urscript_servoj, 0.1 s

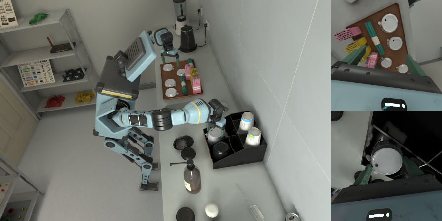R joints 134 31 -125 66 -63 78 -25, 622 -294 94, -1 0 -100, 77 -63 0, 87. L joints 138 61 -83 120 115 -107 -56, 379 280 247, 1 -1 -100, -87 50 -1, 110. Torso joints 434. Base. Camera 479 -1173 1165, -10 72 -69, 99 0 -15
servoj([2.3445, 0.5402, -2.1782, 1.1444, -1.1067, 1.3543, -0.4295]) # right
rq_move(53) # right
servoj([2.4024, 1.0622, -1.4456, 2.0916, 2.0075, -1.8730, -0.9807]) # left
rq_move(0) # left
set_torso([0.434])
set_base([0.000, 0.000, 0.0000])

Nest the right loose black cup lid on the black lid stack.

servoj([2.3368, 0.5417, -2.1790, 1.1479, -1.1111, 1.3439, -0.4271]) # right
